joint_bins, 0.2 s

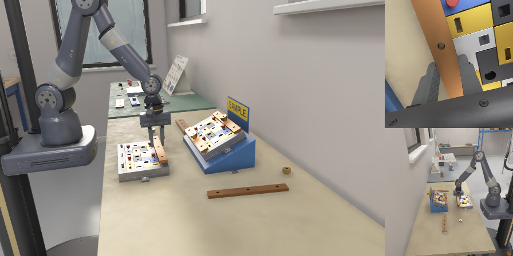R joints 18 34 108 -4 38 75, 408 -120 57, 0 -4 -100, -100 0 0, 28. Torso joints 537. Base. Camera 296 -1137 457, 23 92 -32, 97 -25 -3

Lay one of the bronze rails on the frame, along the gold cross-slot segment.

128 132 128 128 124 128 0 128 128 128 128
